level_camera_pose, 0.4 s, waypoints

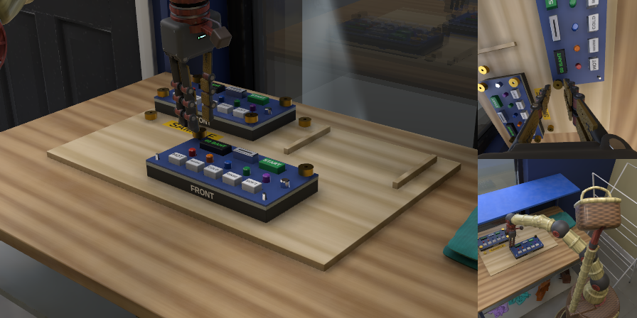R -88 495 1253, 1 99 12, -75 8 -65, 29. Base. Camera 589, -1 42 91, 100 3 0
R478624563501599512425508435029 B500500500

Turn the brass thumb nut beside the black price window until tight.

R478624563502600509503509400029
